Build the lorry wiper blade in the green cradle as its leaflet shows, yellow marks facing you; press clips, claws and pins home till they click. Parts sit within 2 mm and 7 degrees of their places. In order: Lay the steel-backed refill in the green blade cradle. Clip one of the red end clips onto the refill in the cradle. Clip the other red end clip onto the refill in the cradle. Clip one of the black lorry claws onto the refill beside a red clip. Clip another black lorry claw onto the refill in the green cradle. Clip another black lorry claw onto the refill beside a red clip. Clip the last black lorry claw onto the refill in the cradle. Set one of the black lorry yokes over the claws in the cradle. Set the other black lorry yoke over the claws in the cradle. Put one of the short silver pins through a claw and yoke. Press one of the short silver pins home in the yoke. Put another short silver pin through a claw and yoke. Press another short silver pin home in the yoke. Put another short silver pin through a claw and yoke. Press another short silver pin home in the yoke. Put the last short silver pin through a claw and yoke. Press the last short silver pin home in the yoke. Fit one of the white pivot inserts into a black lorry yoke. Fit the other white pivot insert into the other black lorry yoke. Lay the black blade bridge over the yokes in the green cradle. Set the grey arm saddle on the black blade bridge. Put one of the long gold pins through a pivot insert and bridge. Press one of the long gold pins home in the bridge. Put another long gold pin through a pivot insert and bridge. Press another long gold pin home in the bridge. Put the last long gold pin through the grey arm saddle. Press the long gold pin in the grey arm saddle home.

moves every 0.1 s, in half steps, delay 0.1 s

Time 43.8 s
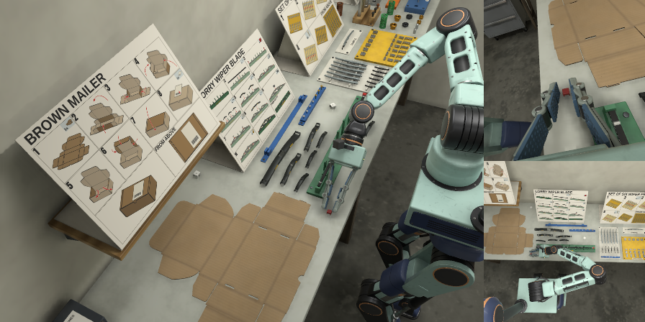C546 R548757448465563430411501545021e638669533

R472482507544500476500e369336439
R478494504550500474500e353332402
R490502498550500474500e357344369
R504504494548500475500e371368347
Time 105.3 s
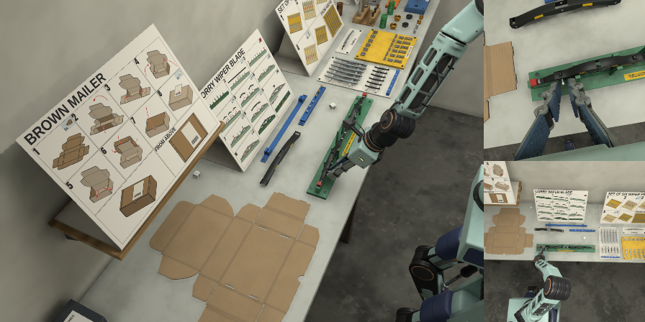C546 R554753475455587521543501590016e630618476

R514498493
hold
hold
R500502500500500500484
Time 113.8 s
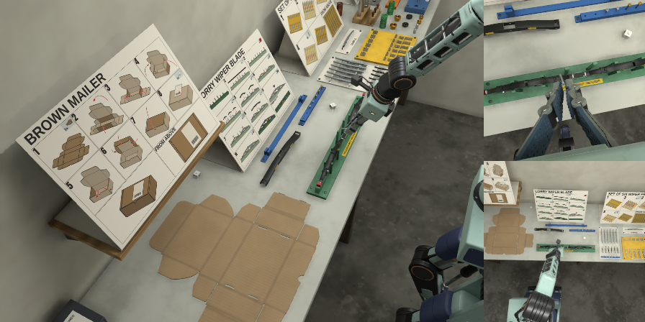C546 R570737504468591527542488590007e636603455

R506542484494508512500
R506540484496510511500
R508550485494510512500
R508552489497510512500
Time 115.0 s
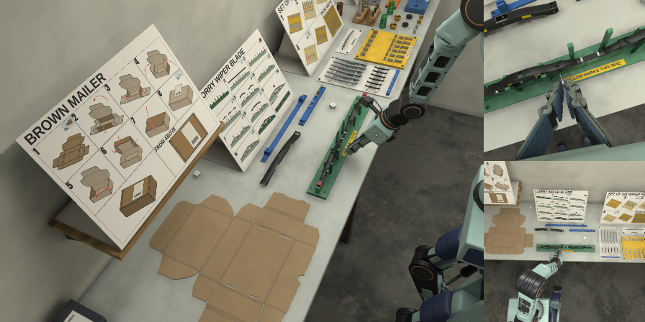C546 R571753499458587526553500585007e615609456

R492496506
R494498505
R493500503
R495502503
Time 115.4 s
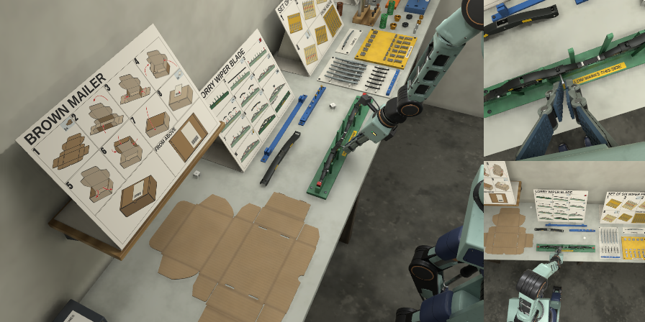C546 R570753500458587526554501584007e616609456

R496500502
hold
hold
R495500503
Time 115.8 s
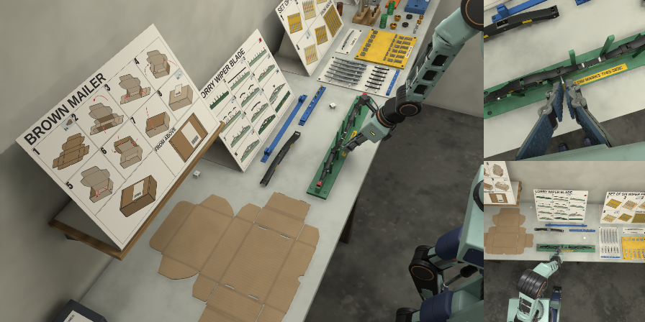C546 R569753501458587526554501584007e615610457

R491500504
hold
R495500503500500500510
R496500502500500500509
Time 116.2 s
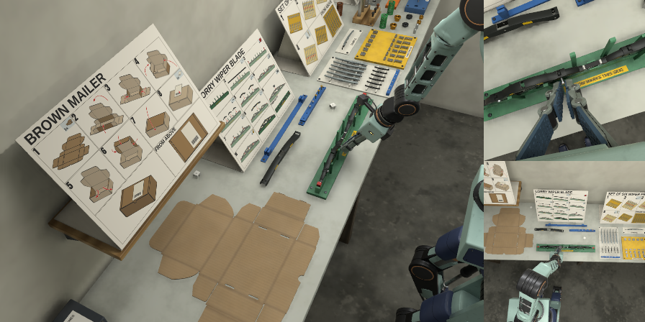C546 R568753501458587526554501584007e615610457

hold
hold
R502500499
R511500495
R520498490
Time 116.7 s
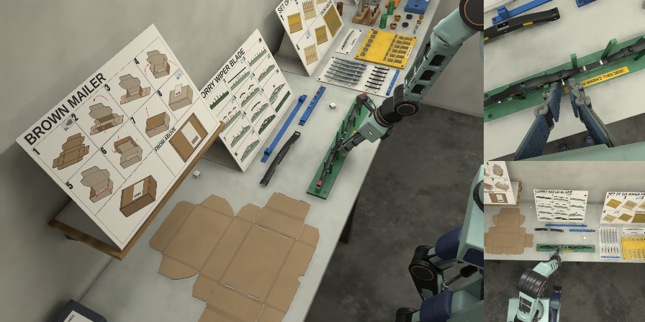C546 R568753501458587526554501584016e615610457

R514498493
R505500496
hold
R500500500500500500484
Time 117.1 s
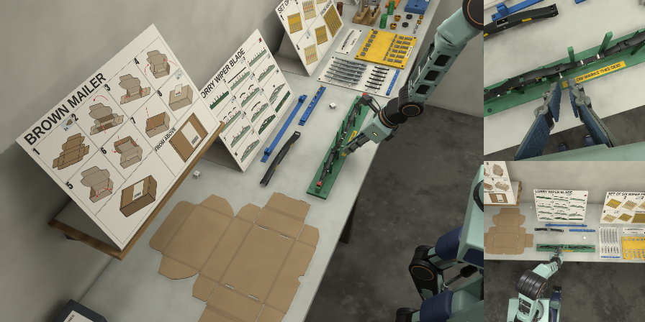C546 R570753500458587526554501584016e616609456

hold
hold
hold
hold
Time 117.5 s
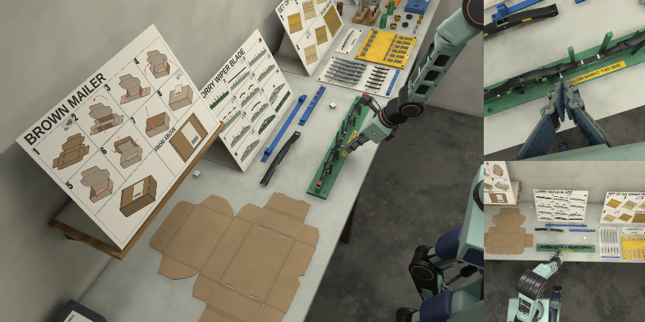C546 R570753500458587526554501584000e616609456

R491500504
R484500508
R482502509
R482500509
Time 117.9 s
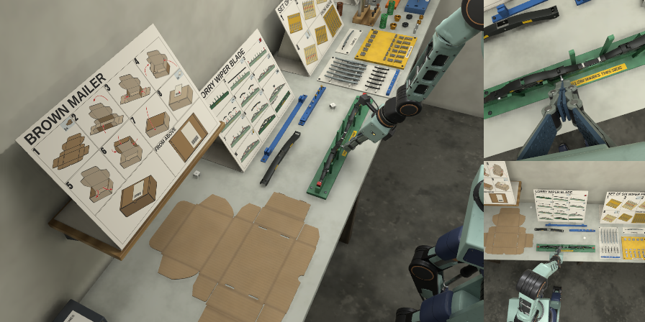C546 R569753500458587526554501584000e615610456

R483500510
R486500509
hold
hold
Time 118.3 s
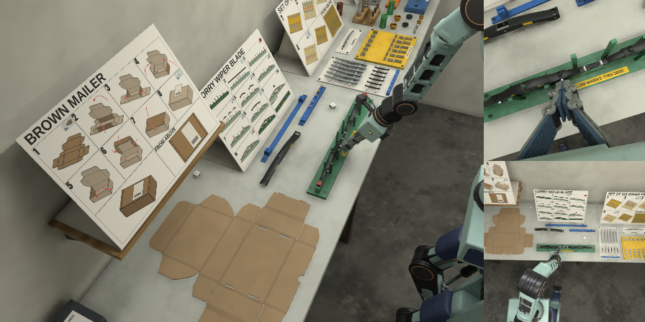C546 R567753501459587526554501584000e615610457

R504500498
R514494493
R513468496500498496500
R504440505502494490521
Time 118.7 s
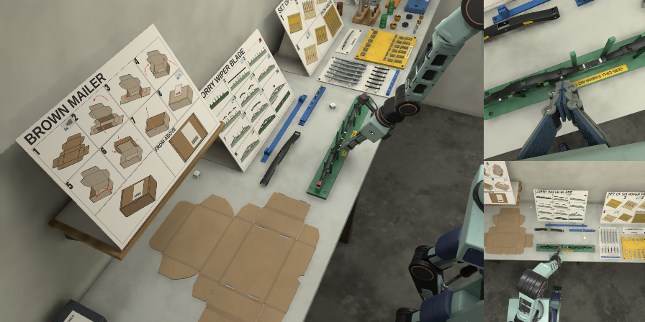C546 R569752500458587526554501584000e616609456

R496448515505488487500
R492472526507486481500
R490484529506484480500
R487482528507484481500
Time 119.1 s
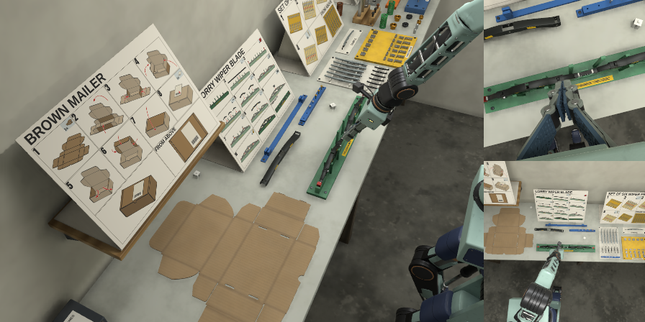C546 R568743504467591526545492589003e629605456

R486478531509480478500
R477476540512470465500
R476478552512466456500
R476488556514464455500
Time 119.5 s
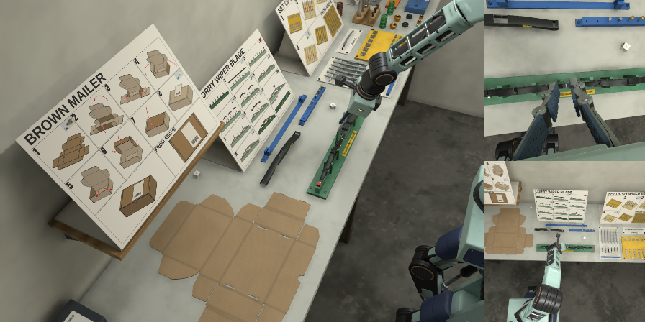C546 R564738512482594528525477594021e634609465

R474500557514462455500
R474512557516462455500
R475522559518464454500
R475524559518462454500
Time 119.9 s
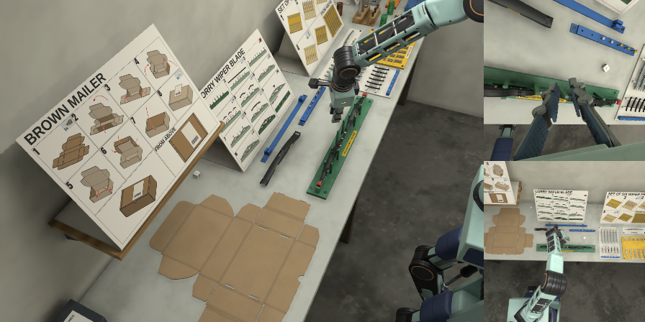C546 R559738525505594535488466593021e624619475

R475524559518462454500
R477522558518462454500
R475522559516462455500
R475522559517462456500
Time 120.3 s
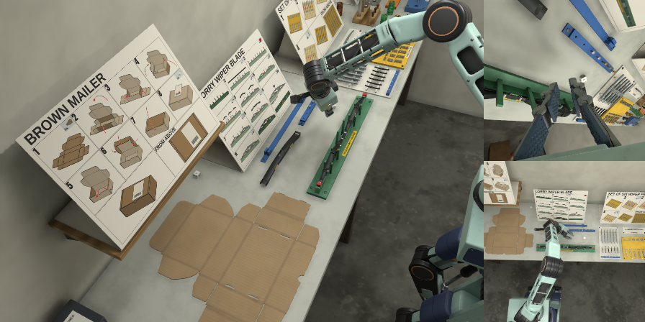C546 R554743537525584549450468581021e606633480

R475524559519462456500
R472522558518462454500
R472522558518462454500
R472522558517460456500
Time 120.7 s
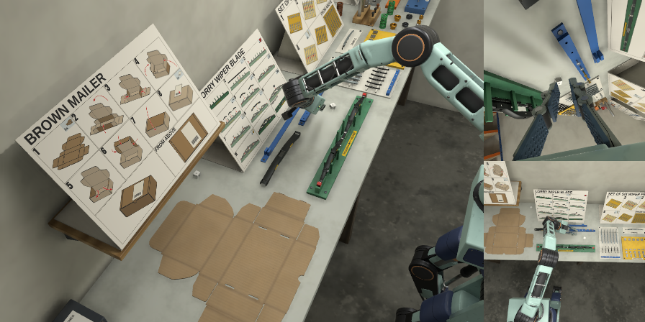C546 R548748550535567565422482560021e592648479

R475524550515464462500
R482528537511474472500e475554499
R489528523507484483500
R494516512
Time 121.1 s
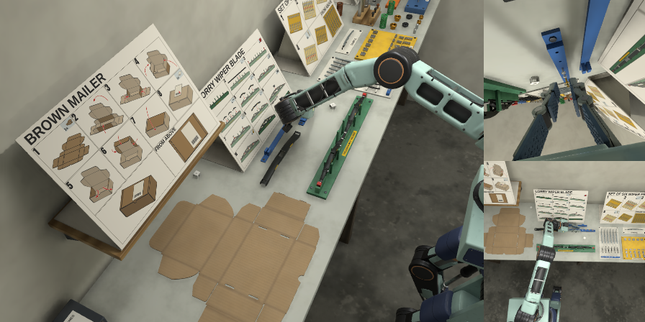C546 R544754559535552578409500541021e583661478

R496504502502496499500
hold
hold
R500508500501498502494
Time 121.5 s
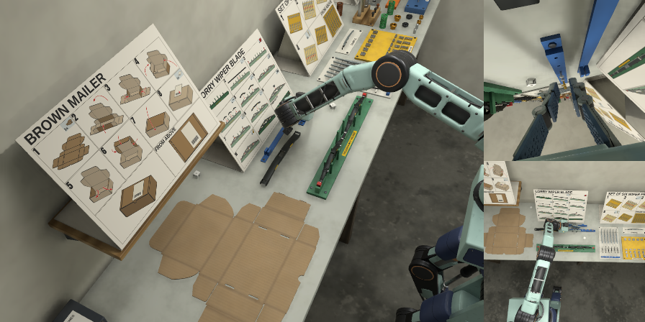C546 R543755560534551579408501538021e583664478

R500514500
R502516499
R500510500
R500504500
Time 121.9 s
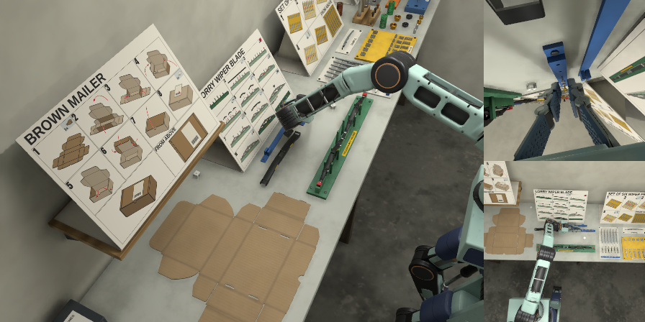C546 R544758560533551580407500538015e582665478

hold
R500502500500500500485
hold
R500500500
hold
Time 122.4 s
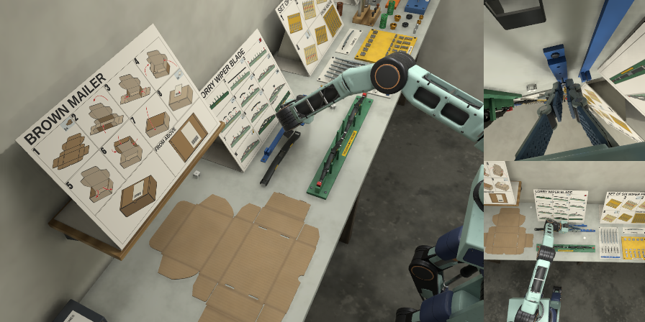C546 R543758560533551580407500538008e582665478

hold
hold
R500488500
R504476498499502503500
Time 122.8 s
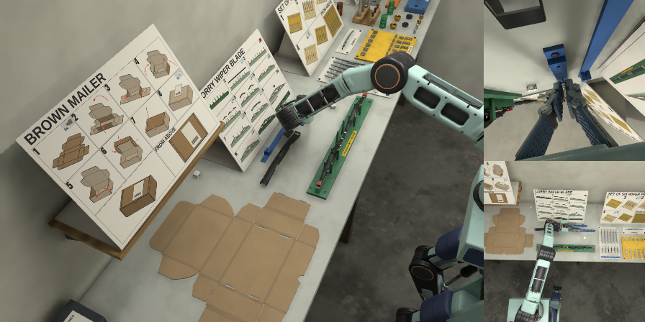C546 R543758560533551580407500538007e582665478

R516462488494514516500
R531456476488526530500
R541462469482534542500
R545472465481538547500
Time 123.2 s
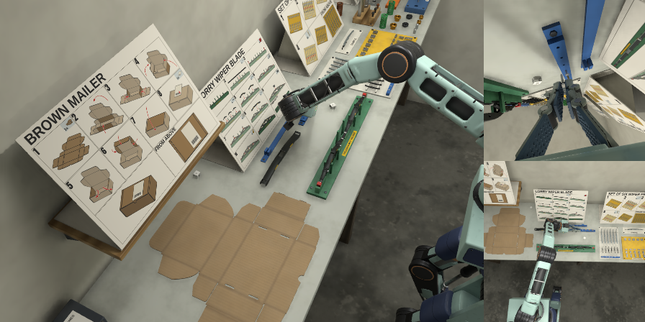C546 R547751557533557575412491546007e587655479

R545480465481538549500e577430523
R545482465481540549500
R547484464479540548500
R544484463479538548500
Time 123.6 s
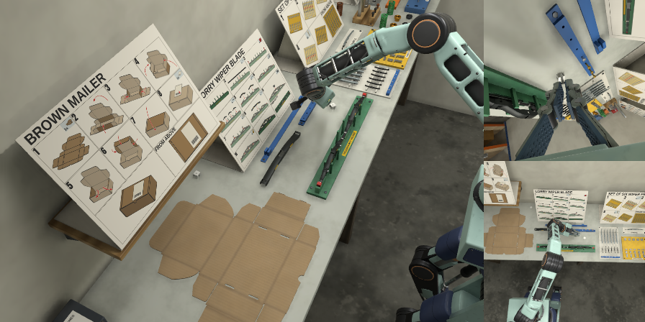C546 R556746550527577557435471570007e603639482

R545482465480538550500
R545482465480540550500
R545482465480540550500
R544484463480538550500
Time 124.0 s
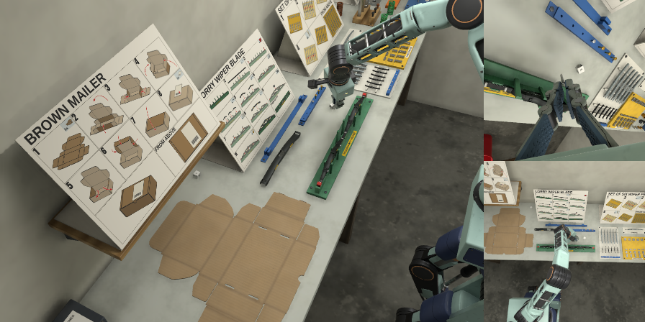C546 R566742542510591540470465589007e622626482

R544482463480538550500
R543482466479538548500e603468479
R543484466479538548500e607478477
R544494468479536548500
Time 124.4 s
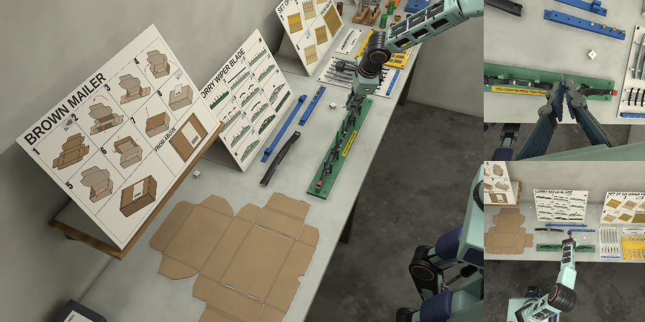C546 R575738534485595527509474596007e643616477

R539530470483534544500
R531570476487528537500
R522584481487522528500
R518570487492516520500
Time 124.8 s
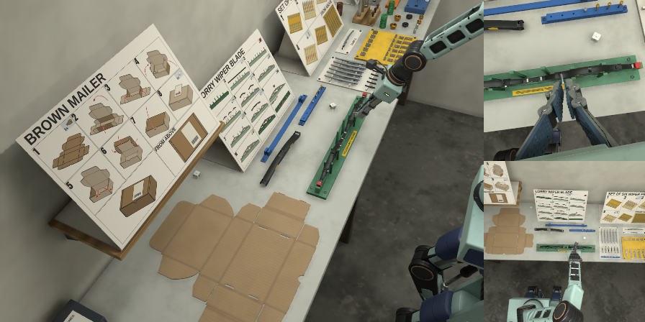C546 R584744528462589523538493592007e658617476

R508538494496508511500
R497512499
hold
hold
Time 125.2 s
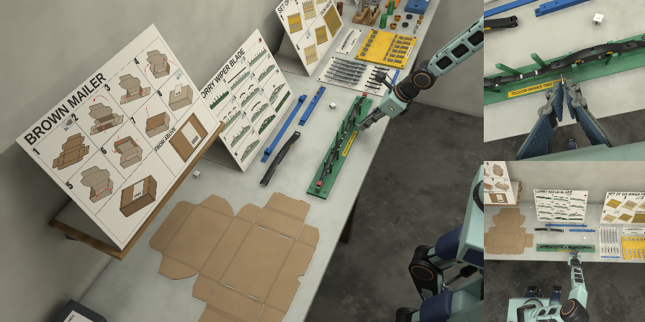C546 R585753526454586522545501589007e660622481

hold
R494498501
R490498503499500498500
R490500503
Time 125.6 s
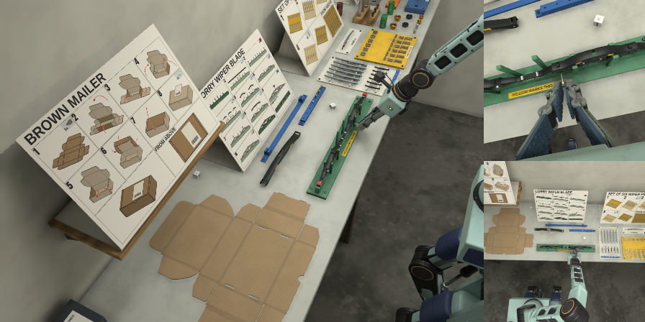C546 R584753526455586522545501589007e659622481

R495500503
R496500502
R495500503
R493500503
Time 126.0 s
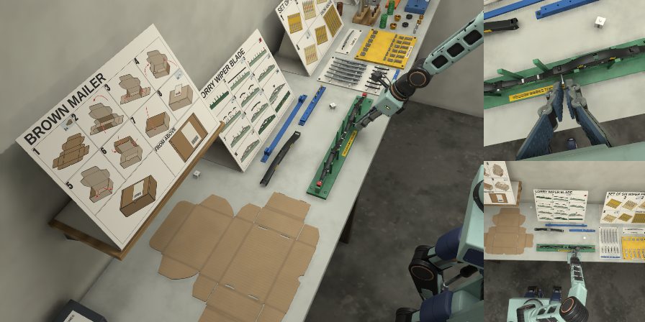C546 R583753527455587522545501589007e658622482

R495500503
hold
hold
R495500504
R492500506
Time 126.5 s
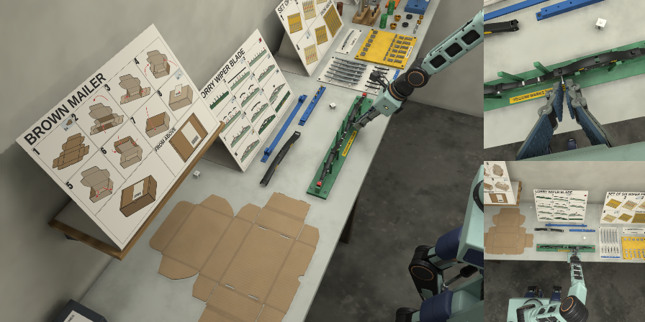C546 R582753527455587522545501589007e657622482

R491500504
R495500503501502502510
R496500502501502502509
R500500500500500500500
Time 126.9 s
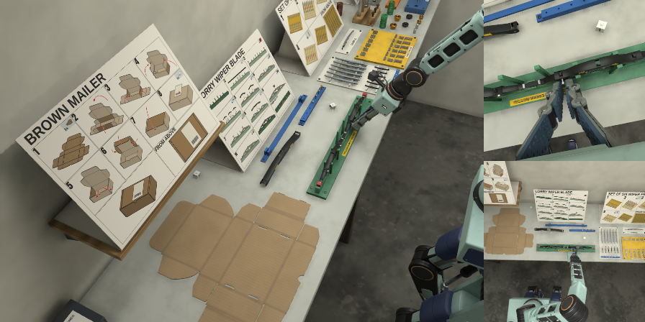C546 R581753528455587522546501589009e656622482

hold
R502500499
R511500495
R520500490500500500484
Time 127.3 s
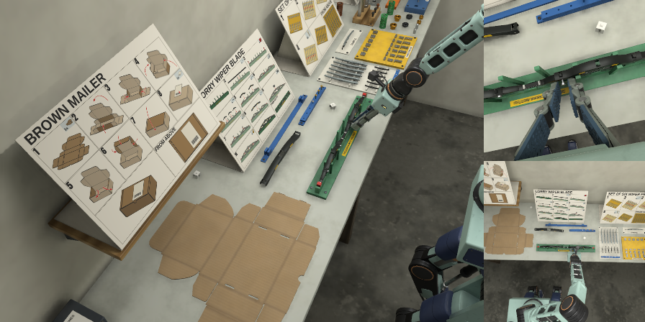C546 R581753528455587522546501589016e656622482

R516500492
hold
hold
R498500501
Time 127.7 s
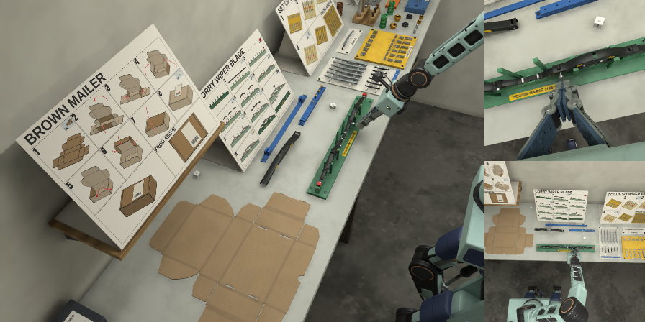C546 R584753526455586522546501589000e658621481

R491500504
R484500508
R482500509
R482498509
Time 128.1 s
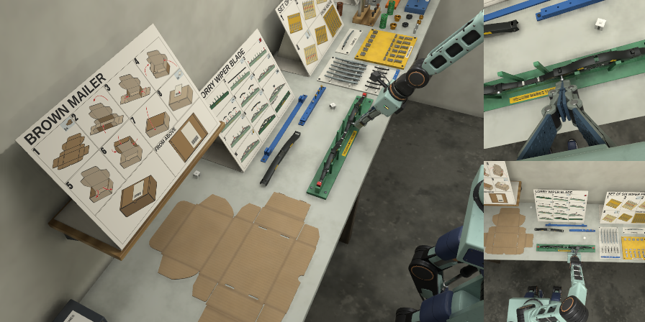C546 R582753527455587522546501589000e657622482

R482498509
R486500507
hold
hold
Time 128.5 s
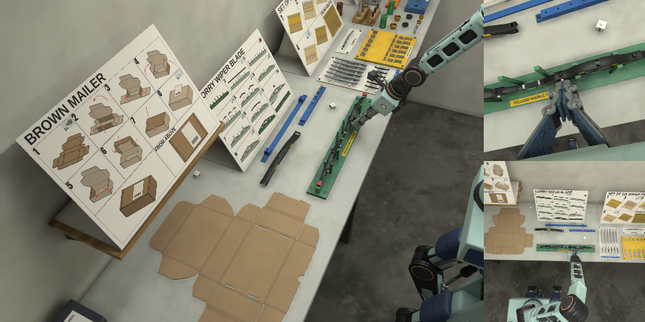C546 R581753528456587522546501589000e655622483

R502498499
R513492494503498501500
R512464497502496495500
R498434505505490487521
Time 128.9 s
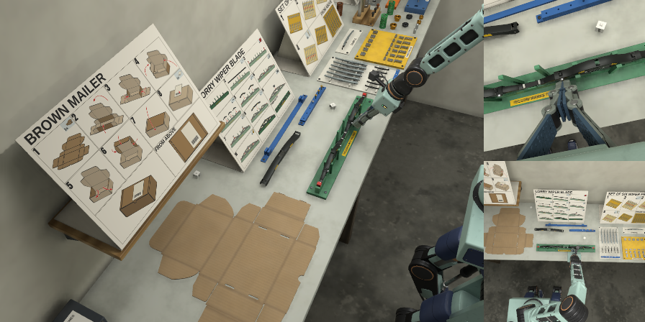C546 R582752527455587522545500589000e656621482

R480436523511478472500
R466456534515466457500
R460484541516462450500
R461504543518462449500e408522525
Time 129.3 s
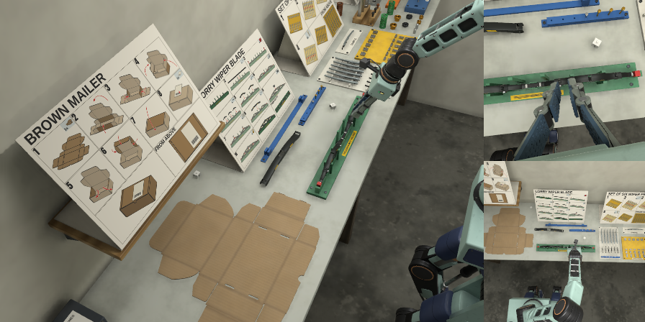C546 R579741531469592523530486595021e652617477

R463514542520462450500e407532527
R461514543520460450500
R460514541520460450500
R461516543520462450500
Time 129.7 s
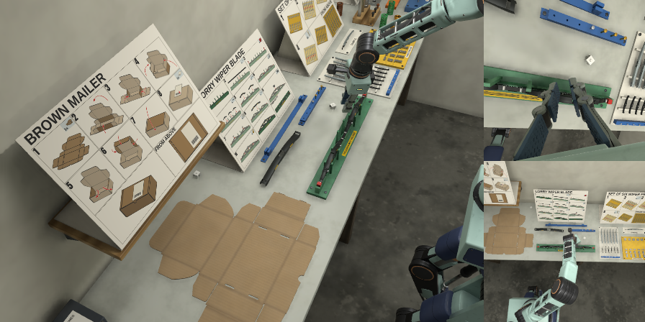C546 R570742541497595530493470595021e633623482

R461518543522462449500
R461518543521460448500
R460518541520460448500
R461518543520460450500
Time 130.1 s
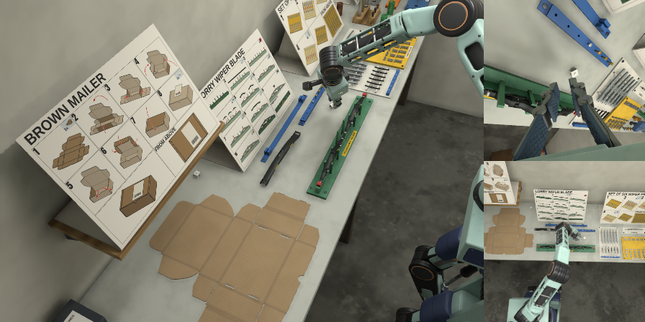C546 R562746550520587545454468583021e612635485

R461518543520460450500
R459518544520460450500
R460518541520460450500
R462518541521460452500e444570485
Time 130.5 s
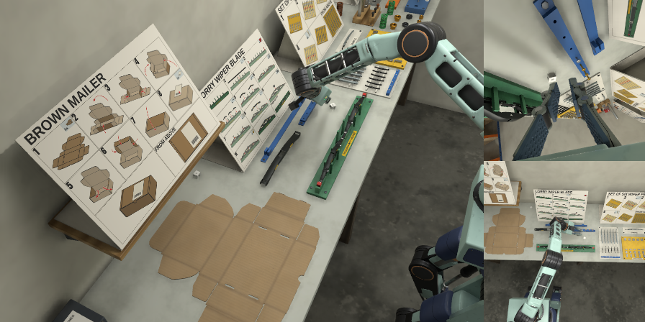C546 R554749559533569564423481561021e595650483

R469524533518468463500
R480532523512478474500
R487524511505488487500
R495508503503494496500
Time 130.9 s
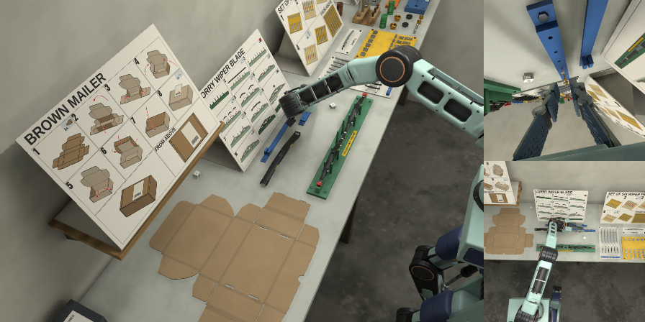C546 R547754566535552578409500540021e585664480

hold
hold
R503510501498500501494
R505518502
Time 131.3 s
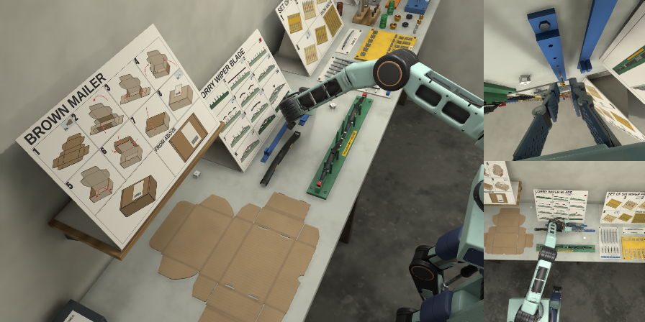C546 R546755567533550580408501538021e584665480

R504516503
R501510502
hold
hold
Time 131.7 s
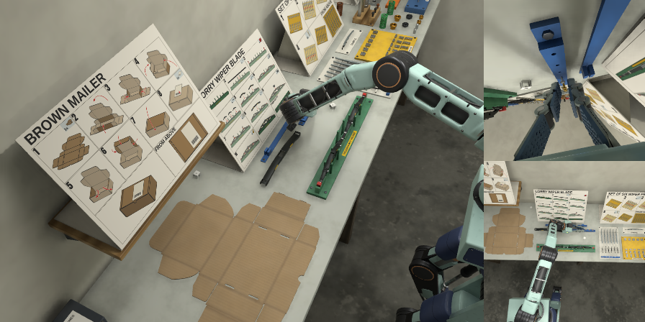C546 R547758567533551579408501538015e584666480

R500500500500500500485
hold
hold
hold
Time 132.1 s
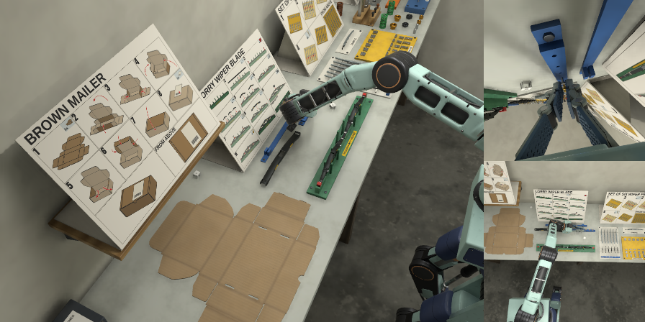C546 R547758567533551579408501538007e584666480

hold
hold
R500490500
R504476498499502503500
R519462493494512516500
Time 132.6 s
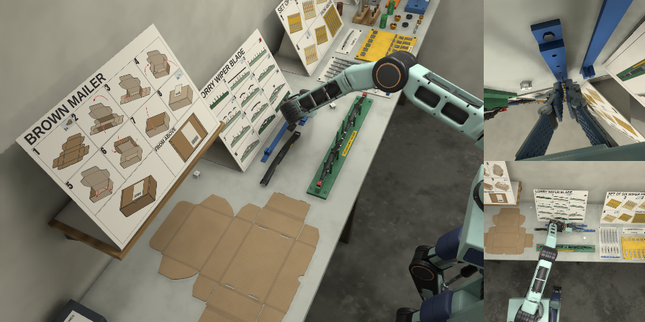C546 R547757567533551580408501538006e584666480

R537456489489524532500
R549462487482534542500
R556472487481538547500
R557478486480540550500e586436527
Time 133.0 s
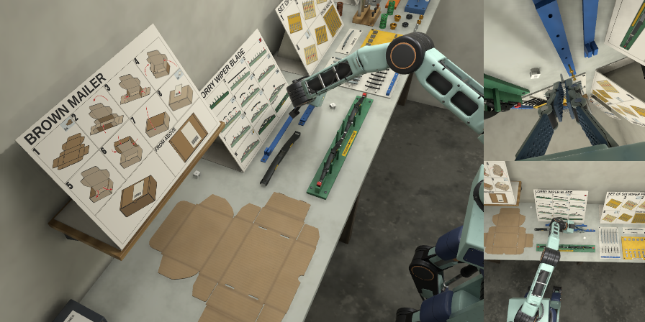C546 R554749565533563570416486552006e593652483

R557482484480538550500e590442525
R557482486480538550500e595442518
R556482487480538550500
R555482485479540548500
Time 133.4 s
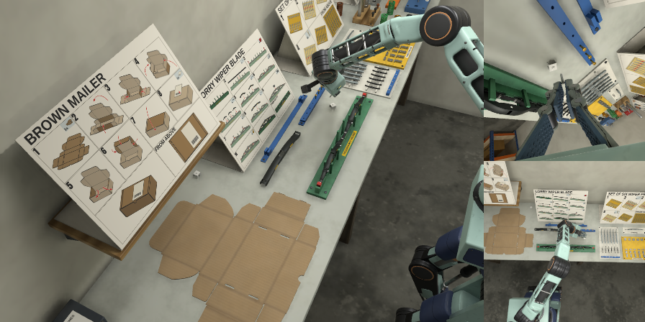C546 R566745562524582552443468576006e612638487

R555482485479540548500
R555482485480538550500
R556482487480538550500
R556480487480538550500
